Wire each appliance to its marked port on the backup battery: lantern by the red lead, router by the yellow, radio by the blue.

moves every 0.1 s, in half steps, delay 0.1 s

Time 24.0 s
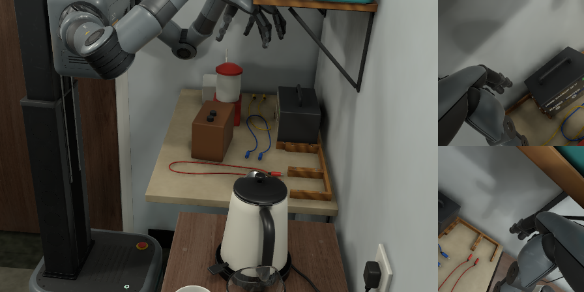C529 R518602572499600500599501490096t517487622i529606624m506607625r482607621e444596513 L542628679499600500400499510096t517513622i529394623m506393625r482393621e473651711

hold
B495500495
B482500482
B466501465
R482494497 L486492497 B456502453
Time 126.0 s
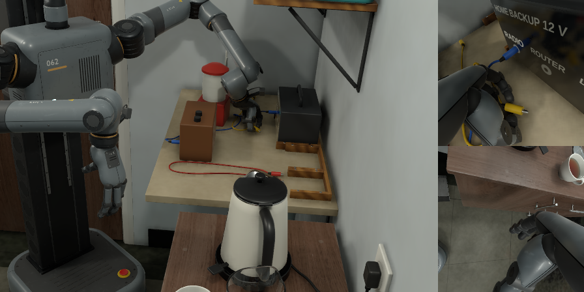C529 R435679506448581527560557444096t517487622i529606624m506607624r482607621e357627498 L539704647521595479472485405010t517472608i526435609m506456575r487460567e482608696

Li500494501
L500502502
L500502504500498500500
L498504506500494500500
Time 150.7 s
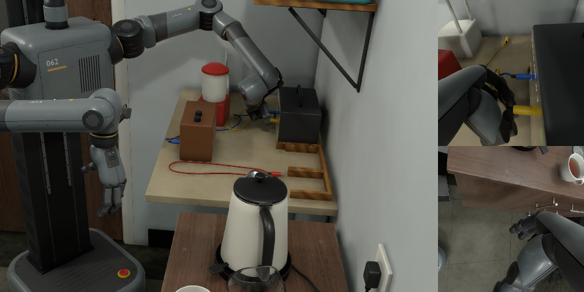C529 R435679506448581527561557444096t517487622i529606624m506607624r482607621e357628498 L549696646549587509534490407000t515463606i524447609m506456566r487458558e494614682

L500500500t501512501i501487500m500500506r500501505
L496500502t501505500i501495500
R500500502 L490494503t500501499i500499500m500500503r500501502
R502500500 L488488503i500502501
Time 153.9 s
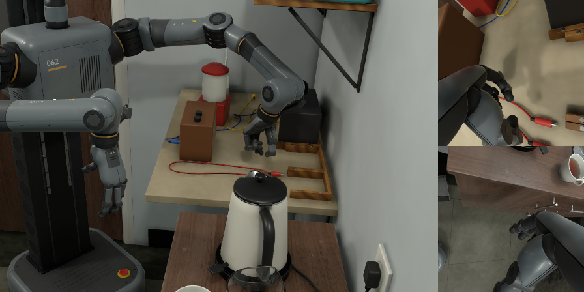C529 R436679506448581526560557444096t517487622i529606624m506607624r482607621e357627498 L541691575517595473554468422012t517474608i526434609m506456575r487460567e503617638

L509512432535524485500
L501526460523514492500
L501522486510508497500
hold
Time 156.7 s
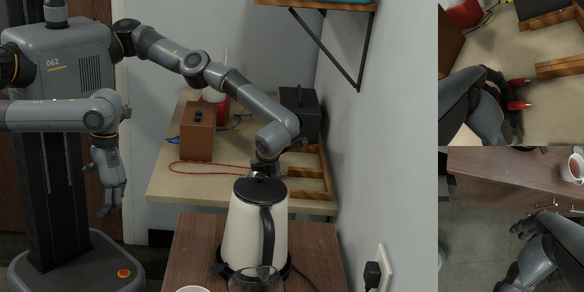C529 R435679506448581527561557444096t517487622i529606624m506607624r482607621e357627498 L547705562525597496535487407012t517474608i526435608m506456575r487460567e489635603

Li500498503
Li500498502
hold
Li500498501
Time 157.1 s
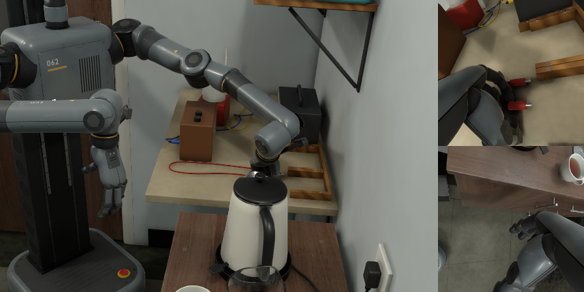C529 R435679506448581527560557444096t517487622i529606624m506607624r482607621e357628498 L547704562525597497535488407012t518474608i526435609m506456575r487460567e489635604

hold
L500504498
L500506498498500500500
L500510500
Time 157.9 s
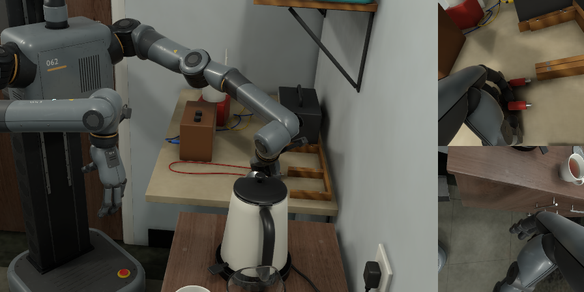C529 R435679506448581527560557444096t517487622i529606624m506607624r482607621e357627498 L547704562526597496535487407012t518474608i526434609m506456575r487460567e489635604

L500502500
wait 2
Lt500499500i500500501
Lt500495500i500505500
L502502502
L502502504498500502500i500506499
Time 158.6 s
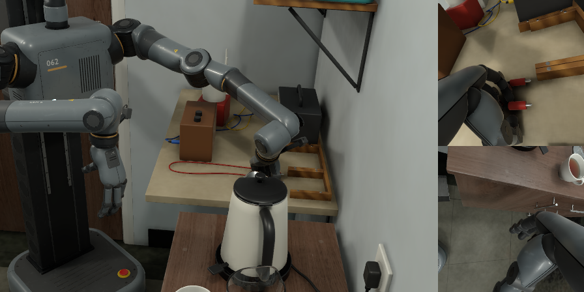C529 R435679506448581527560557444096t517487622i529606624m506607624r482607621e357627498 L547704562526597496535487407010t518472608i526435610m506456575r487460567e490634604

L504502504i500505500
Lt500499500i500505500
L502500502t500499500i500505500
L502500502t500497500i500503500
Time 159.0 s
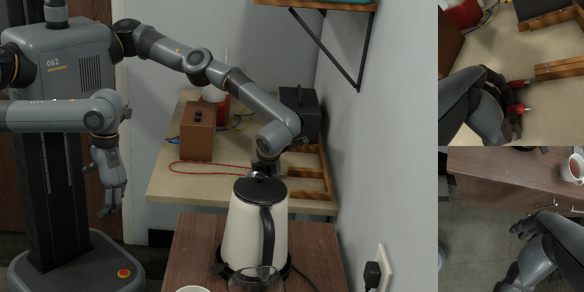C529 R436679506448581527560557444096t517487622i529606624m506607624r482607621e357627498 L547704562525597495535487407003t518469608i525442609m506456575r487460567e491634605

L502502502t500497498i500503498m500500499r500500499
Lt501490495i499509494m500500497r500500497
Lt503483491i499515490
L500502500t503483491i499515490m500500497r500500497
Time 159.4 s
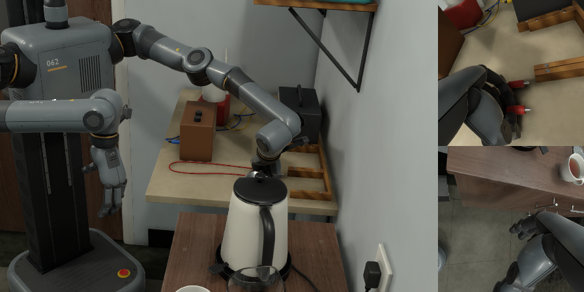C529 R436679506448581527560557444096t517487622i529606624m506607624r482607621e357627498 L547705563525597495535487407000t517467607i525444608m506456573r487460565e491634606

Lt503484493i499514492m500500497r500500497
L500502500t503489496i499511495m500500497r500500497
Lt503493498i500507497m500500497r500500497
L500504500t503492497i499508496m500500497r500500497
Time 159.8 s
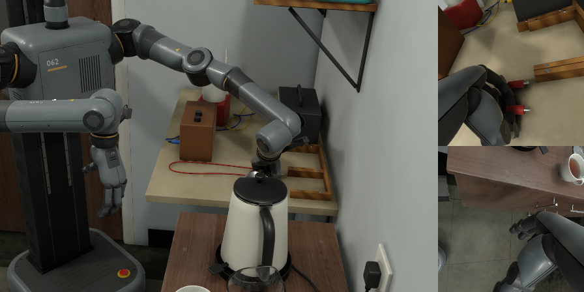C529 R436679506448581527560557444096t517487622i529606624m506607624r482607621e357627498 L547705563525597495535487407000t516466607i525445608m506456570r487460562e491634605

Lt503489495i499510494m500500497
L500504500t503487494i499512493m500500497r500499497
Lt504486493i499513492m500500497
Lt504484492i499515490m500500497
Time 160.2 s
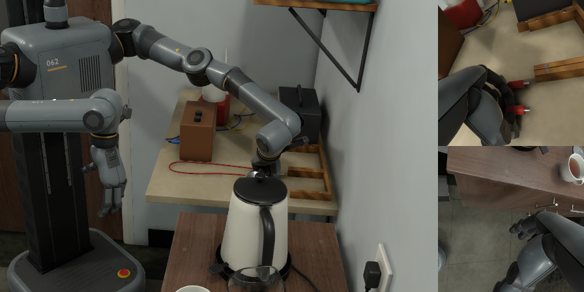C529 R435679506448581527560557444096t517487622i529606624m506607624r482607621e357627498 L547705563525597495535487407000t516466607i525445608m506456567r487459559e491634605

Lt505482491i499516489m500499498r500499499
L500500500
L500486504r500498499
L497462512t504485492i499515490
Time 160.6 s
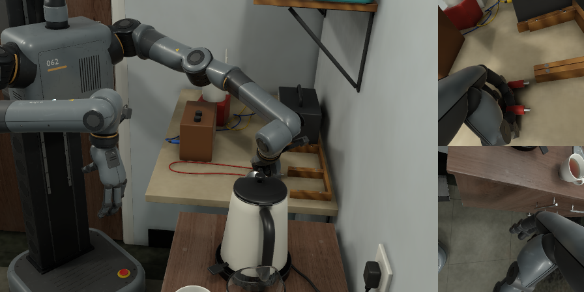C529 R436679506448581527560557444096t517487622i529606624m506607624r482607621e357628498 L547705563525597495535487407000t516466607i525445608m506455564r487458557e491634605

L491454535502500500500t503489495i499511494m500500499r500499499
L483466567502498500500t503493497i499508496
L477482593504496500500t503492496i499509495
L472492610506496500500t503490495i499510493
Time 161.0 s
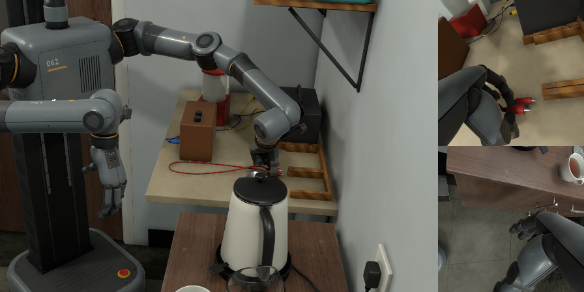C529 R435679506448581527560557444096t517487622i529606624m506607624r482607621e357628498 L545697570525597496535487407000t516466607i525445609m506455563r486457556e498623617

L469496616506496500500t503487494i499512492
L469498620508494501500t504485493i499514491r500500501
L469498620508494503500t504484492i499515490m500500501
L469498620508494503500t505482490i499517488
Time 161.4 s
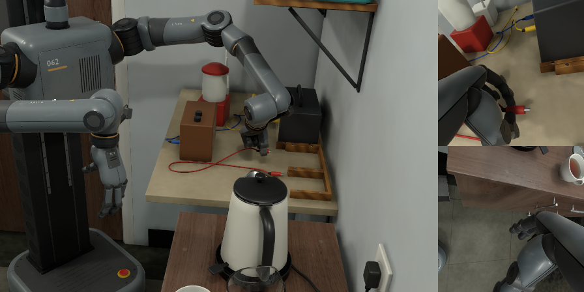C529 R436679506448581527560557444096t517487622i529606624m506607624r482607621e357628498 L539696595526596501538491408000t516466607i525445609m506455563r486457556e503613642

L472498612508496503500
L475500600508496501500
L480500583506496500500e483488563
L483498563e485490547
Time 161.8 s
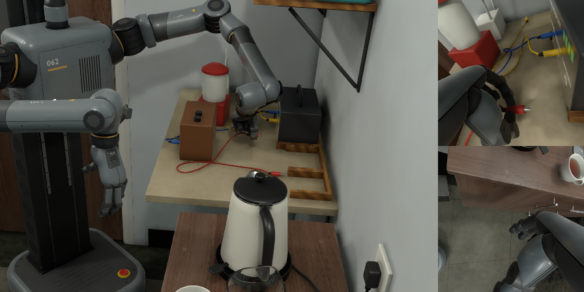C529 R436679506448581527560557444096t517487622i529606624m506607624r482607621e357628498 L533695620526596507541495409000t516466607i525445609m506455564r486457557e501609662

L489500539e490496529
Lt504487494i499513492m500500499r500500499e495496512
L500500502t503491496i499509494
Lt503493497i499508495
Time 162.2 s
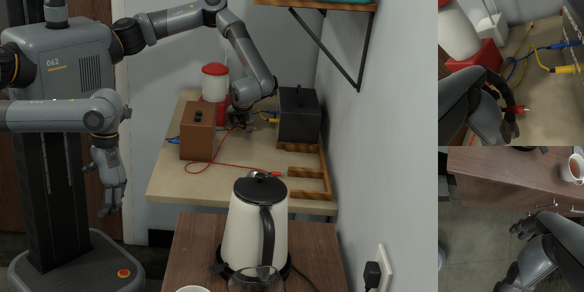C529 R436679506448581527560557444096t517487622i529606624m506607624r482607621e357627498 L530695629525596508542496409000t516466607i525445609m506455564r486457557e498608670

hold
hold
L524498500504500498500
L548498500506502496500
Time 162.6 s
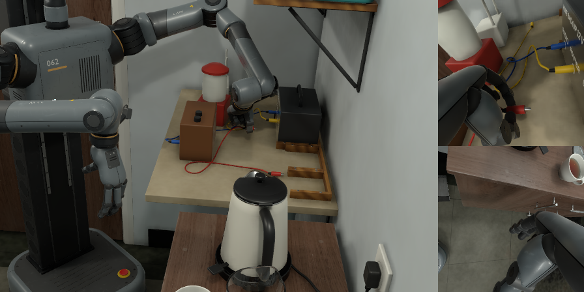C529 R436679506448581527560557444096t517487622i529606624m506607624r482607621e357627498 L530695629525596508542497409000t517467607i525445609m506455563r486457556e498607669

L556500496506504494500
L556500496507504492500
L546498497504504494500t503491496m500500501r500500501
L534498500t503492497
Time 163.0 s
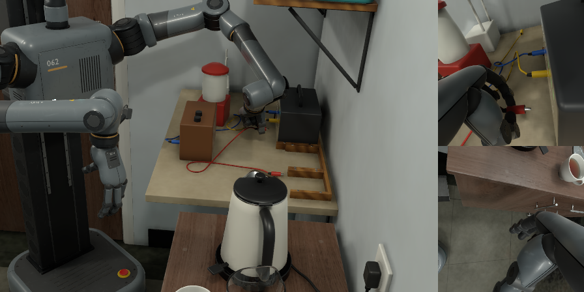C529 R436679506448581527560557444096t517487622i529606624m506607624r482607621e357627498 L542695629529595512540500408000t517467607i525445609m506455563r486457556e500609664

L522500500502502498500
L512500499
L508500499
L506498500
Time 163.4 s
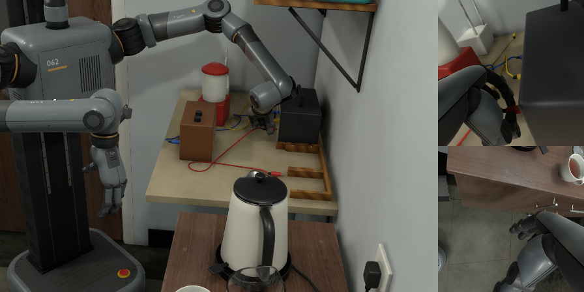C529 R436679506448581527560557444096t517487622i529606624m506607624r482607621e357627498 L547695629530594514538501408000t518467608i525445609m506455564r486457557e501610661

L508498501t502491496i499509494
Lt503489495i499510493
Lt504487494i499512492
Lt505485493i499514491
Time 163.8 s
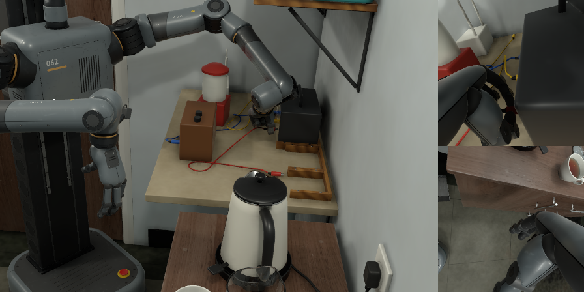C529 R435679506448581527560557444096t517487622i529606624m506607624r482607621e357627498 L548695629530594514538501408000t516467607i525445609m506455564r486457557e501610661

L506500500t505484492i499515489
Lt505482491i499517488
hold
hold
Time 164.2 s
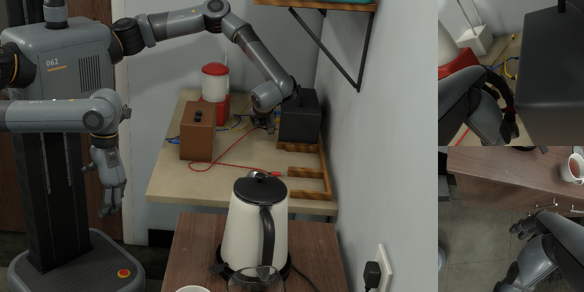C529 R435679506448581527560557444096t517487622i529606624m506607624r482607621e357627498 L548695629530594514538501408000t516466607i525445609m506455564r486457557e501610661

L502502500
L498502500
L498502502
L500502502t505487494i499514491m500500499r500500499
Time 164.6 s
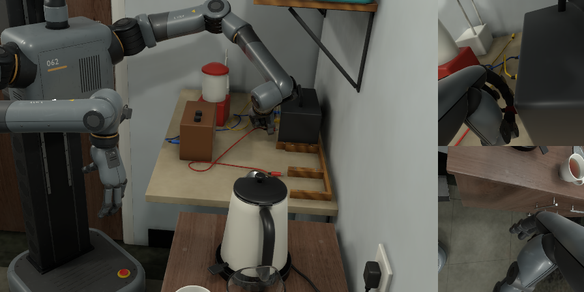C529 R436679506448581527560557444096t517487622i529606624m506607624r482607621e357627498 L548695629530594514538501408000t516466607i525445609m506455564r486457557e501610661

L502500500t505491496i499510494
L504500500t505493497i500508495
L506500500t505492496i500509494
Lt505490495i499511492
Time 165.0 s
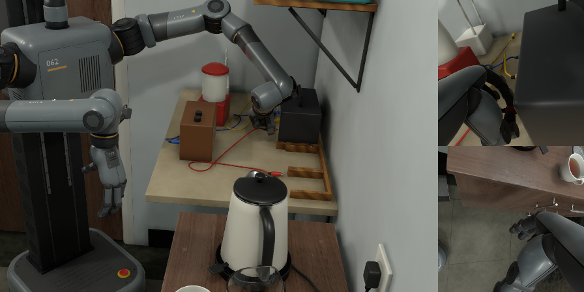C529 R435679506448581527560557444096t517487622i529606624m506607624r482607621e357627498 L548695629530594514538501408000t516466607i525445609m506455563r486457556e501610661

Lt505487494i499512491
L504500502t505485493i499514491r500500501
Lt506483492i499515489m500500501
Lt506482491i499517488
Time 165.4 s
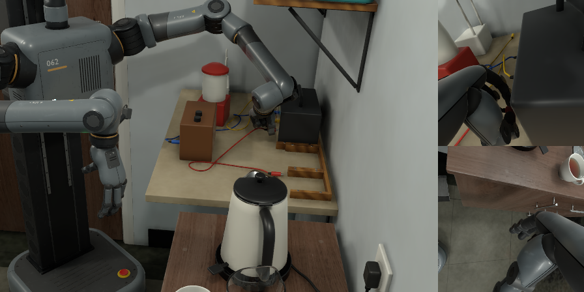C529 R435679506448581527560557444096t517487622i529606624m506607624r482607621e357627498 L549695629530594513538501408000t516467607i525445609m506455563r486457556e501610660

hold
L506500502
L508500501
L508500501
L510500501
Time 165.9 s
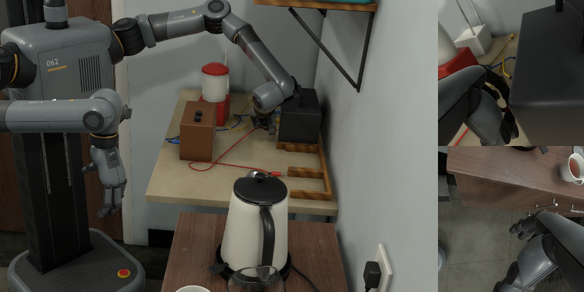C529 R435679506448581527560557444096t517487622i529606624m506607624r482607621e357627498 L549695629530594513538501408000t515466607i525445609m506455564r486457557e501610660

L510500501
L512500499
L512500499
L512500499
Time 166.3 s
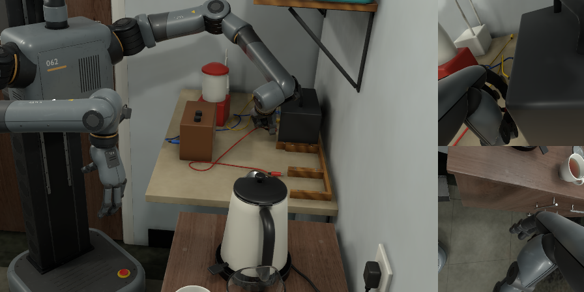C529 R435679506448581527561557444096t517487622i529606624m506607624r482607621e357627498 L550695629530594514538501408000t515465607i525445609m506455564r486457557e501610660

hold
L508500501
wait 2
L506502500t504491496i499509494
L504502500t500501500i500501500
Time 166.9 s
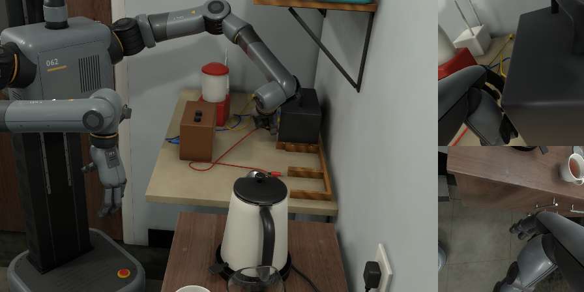C529 R435679506448581527561557444096t517487622i529606624m506607624r482607621e357627498 L551695628530594514538501408000t515465607i525445609m506455564r486457557e501611659

L502500500i500499500
L500502500t500502500i500499500
L498502500t500502500i500498500
L496500502t500503500i500497500
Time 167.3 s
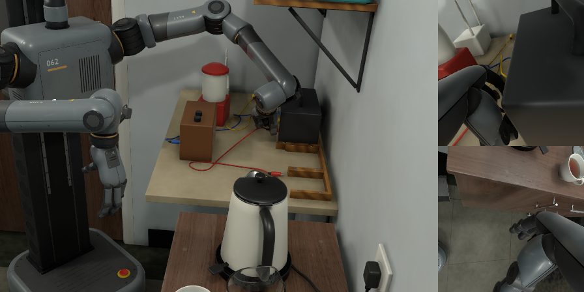C529 R436679506448581527560557444096t517487622i529606624m506607624r482607621e357627498 L551695628531594513538501408001t514467607i525444609m506455564r486457557e501610659

L492496501t502508500i501489500m500501504r500502504
L488490501m500500506r500503506
L486480501t502504501i500494500m500500506r500502507
L484472501t501499501m500500506r500501505
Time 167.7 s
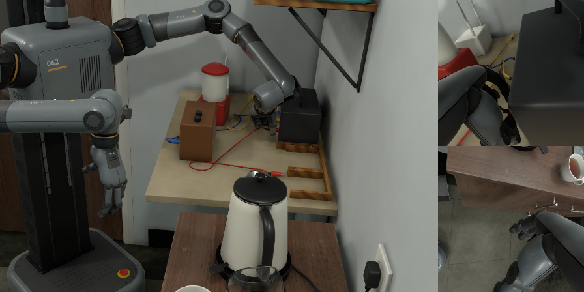C529 R436679506448581527560557444096t517487622i529606624m506607624r482607621e357628498 L549694629530594513538501408012t516474607i526435609m506456567r487459560e501610661

L482470501m500500505r500500504
L484472501t501499500m500501504
L492482501r500500502
L498494500
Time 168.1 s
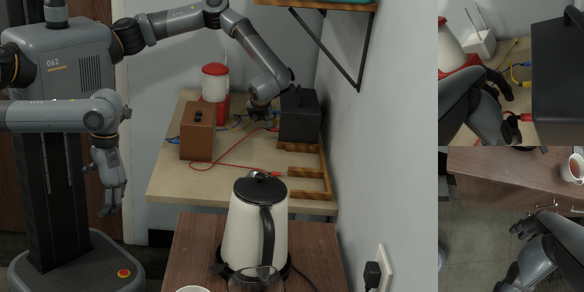C529 R436679506448581527560557444096t517487622i529606624m506607624r482607621e357627498 L545688629530594513538501408012t517473608i526434609m506456573r487460566e500607664

Lm500500501
hold
hold
Rm500493501r500499500
Rm500467495r502480501
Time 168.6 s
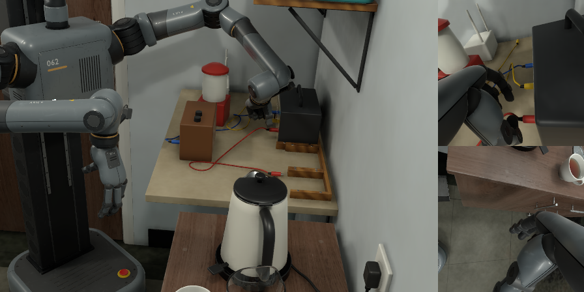C529 R436679506448581527560557444096t517487622i529606624m506607624r482607621e357627498 L545687629530594513538501408012t517473608i526434609m506456575r487460567e499607664

Rm500444474r504449487
Rm500447457r505437458
Rm500469460r503456448
Rr501483460
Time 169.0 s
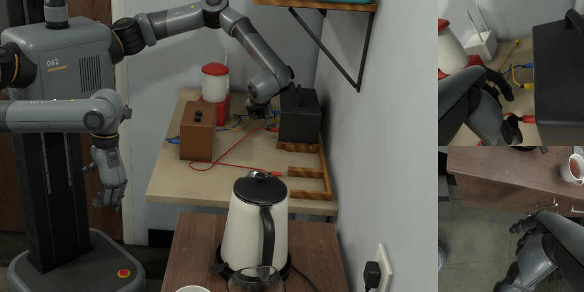C529 R436679506448581527560557444076t517487622i529606624m506554602r486557609e357627498 L545687629530594513538501408012t517473608i526434609m506456575r487460567e499607664

Rm500497491r500497485
Rm500500494r500500494
Rt500503501i500497501 L500498496
Rt500505501i500495501 L498488470498500500500
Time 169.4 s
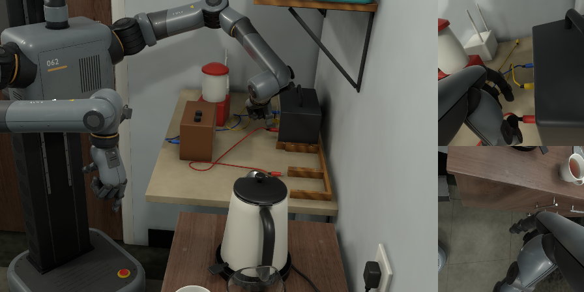C529 R436679506448581527560557444071t517487622i529606624m506543577r487540570e357627498 L545687629530594513538501408012t517473608i526434609m506456575r487460567e499607664

L499476438496500502500
Rt500503501i500495501 L497466408492502503500
Rt500506500i500494500 L496466389490504503500
Rt500507500 L497478381490504503500e504498416
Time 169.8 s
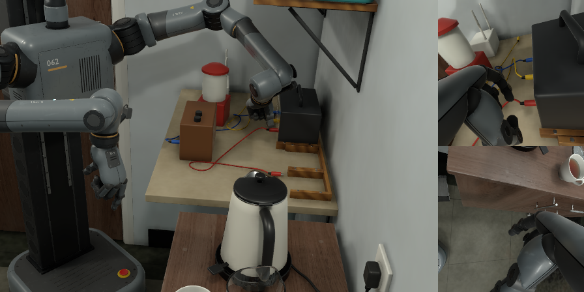C529 R436679506448581527560557444063t517492623i528599625m506544575r487540567e357627498 L545681613529595509537497407012t517473608i526434609m506456575r487460567e501607653

Rt500506500i500496500 L497494377488504503500
Rt500505500i500495500 L499514378488504503500
Rt500506497i500495499 L498534384488504503500
Rt500506497i500495499 L497548400490504503500
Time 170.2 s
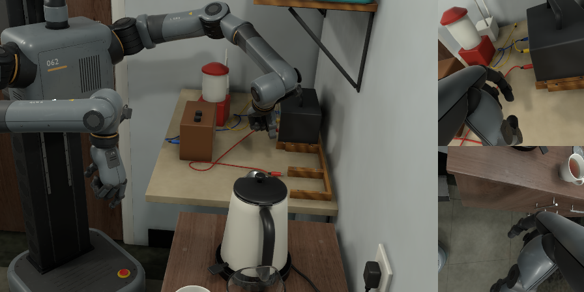C529 R436679506448581527560557444053t517499623i528594625m506544575r487540567e357627498 L544681589526596501535492407012t517473608i526434609m506456575r487460567e501609636

Rt500507493i500495494 L496552419494504502500
Rt500505493i500495493 L500554452496502500500
Rt500505493i500496493 L499550480
Rt500504493i500496493 L500530498498502500500
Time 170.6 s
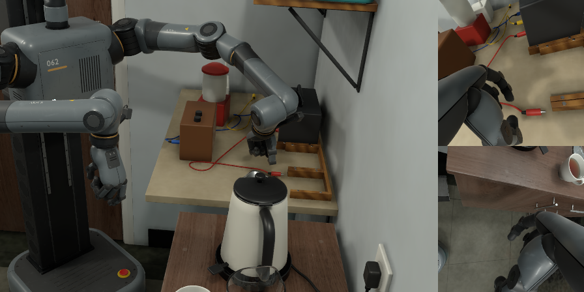C529 R436679506448581527560557444039t517509616i527585619m506544575r487540567e357627498 L543693570524597496534488407012t517473608i526434609m506456575r487460567e498621619

Rt500505493i500495493 L502510502
Rt500505494i500495493
Rt500505497i500495496
Rt500505499i500495498
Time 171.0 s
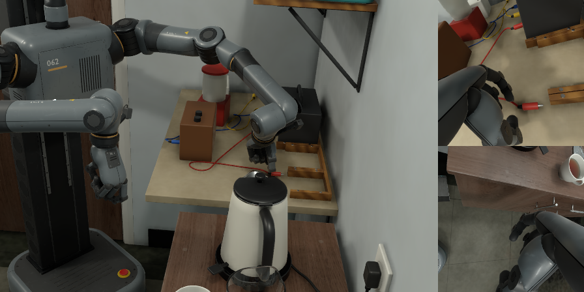C529 R436679506448581527560557444030t518515608i527579610m506544575r487540567e357627498 L544696570524597495533487407012t517473608i526434609m506456575r487460567e498621619

Rt500505499i500496499
Rt500505500i500495500
Ri500495500
Ri500495500
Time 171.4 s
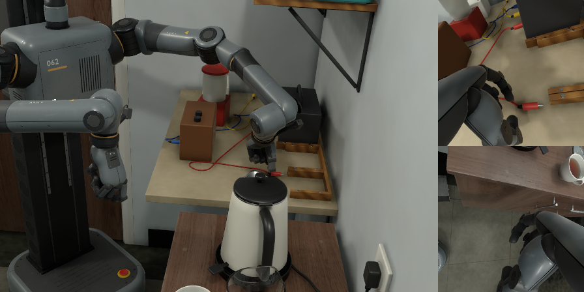C529 R436679506448581527560557444023t518520607i526574609m506544575r487540567e357627498 L544696570524597495533487407012t517473608i526434609m506456575r487460567e499621619

Rt500502500i500495500
Ri500495500
Rt500502500i500495500
Rt500503500i500495500
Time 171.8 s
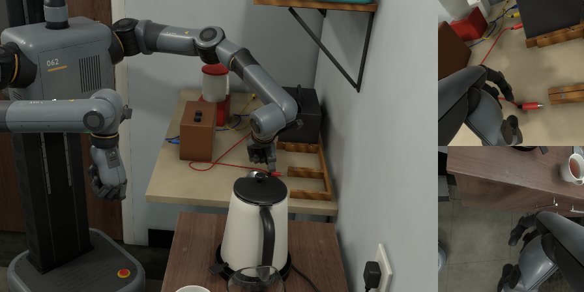C529 R436679506448581527560557444017t518522608i526568609m506544575r487540567e357627498 L544696570524597495533487406012t517473608i526434609m506456575r487460567e499621619

Rt499504500i499495500
Rt499504500i499495500
Rt500504500i500495500
Rt500503500i499495500
